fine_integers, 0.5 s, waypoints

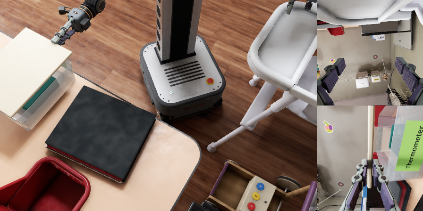R 106 -563 163, 65 -76 -1, 0 0 -100, 11. L 332 304 225, 71 -69 -16, 70 71 7, 106. Camera 902 -433 994, -45 15 -88, 31 95 0
10623,-56273,16327,-6717,18179,-18058,1097,33208,30434,22481,7208,16045,-5128,10597

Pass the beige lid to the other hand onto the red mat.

12950,-55286,18163,-7869,17023,-17190,31,35193,26887,23605,8233,14443,-4978,10600
